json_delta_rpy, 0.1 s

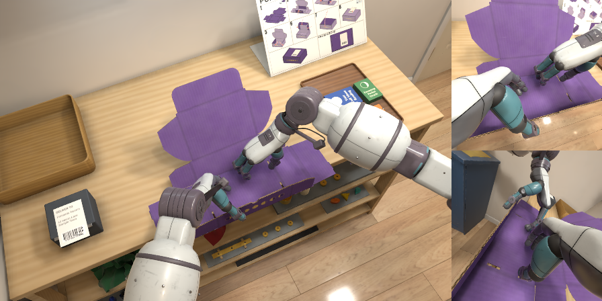R 762 7 836, 3 2 -100, 6 100 3, 58, tips 20 20 153, 29 98 154, 6 98 154. L 698 125 844, -26 -53 -81, -95 -2 31, 90, tips 22 -2 154, 30 -114 155, 8 -111 154. Base. Camera 272 272 1808, 51 -17 -84, -39 -92 -5

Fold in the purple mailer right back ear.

{"right": {"position": {"x": 2.3, "y": -22.7, "z": 5.3}, "rotation": {"roll": 5.2, "pitch": -3.3, "yaw": 1.5}, "grip": 0.50, "thumb": {"thumb_x": 0.6, "thumb_y": -1.1, "thumb_z": 0.0}}, "left": {"grip": 0.74, "thumb": {"thumb_x": 0.2, "thumb_y": -1.2, "thumb_z": 0.1}, "index": {"index_x": 0.0, "index_y": 2.0, "index_z": 0.5}, "middle": {"middle_x": 1.3, "middle_y": 1.9, "middle_z": -0.3}}}
